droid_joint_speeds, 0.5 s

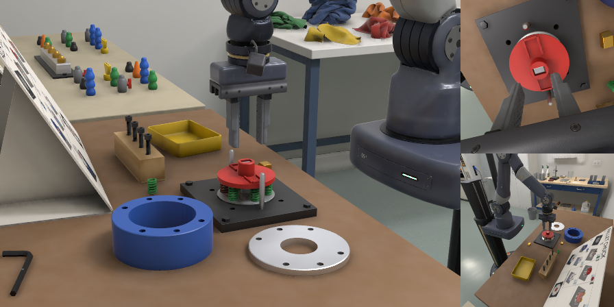R joints 1 28 102 -1 51 -82, 442 -5 969, -1 -1 -100, 99 -14 -1, 36. Torso joints 538. Base. Camera 1043 947 1329, -48 -81 -33, -86 51 0

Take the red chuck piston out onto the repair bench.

[-0.02, 0.05, 0.00, 0.00, -0.05, 0.02, 0.67, 0.000, 0.000, 0.000, 0.000]
